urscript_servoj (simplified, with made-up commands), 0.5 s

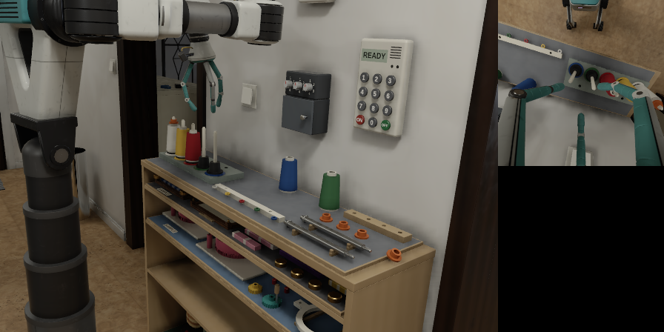R joints 89 18 -86 105 82 -97 23, 556 44 244, 13 -6 -99, 44 90 1, 78, tips 0 -45 200, 39 23 200, -39 23 200. Torso joints 437. Base. Camera -459 -1007 477, 73 63 -28, 66 -75 3
servoj([1.5619, 0.3057, -1.5063, 1.8310, 1.4309, -1.6844, 0.3998])
rq_move(142)
set_thumb([0.000, -0.045, 0.200])
set_index([0.039, 0.023, 0.200])
set_middle([-0.039, 0.023, 0.200])
set_torso([0.437])
set_base([0.000, 0.000, 0.0000])

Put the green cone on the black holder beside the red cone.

servoj([1.5177, 0.6725, -1.5323, 2.1276, 1.3853, -1.6382, 0.1847])
rq_move(141)
set_index([0.039, 0.023, 0.199])
set_middle([-0.039, 0.023, 0.199])
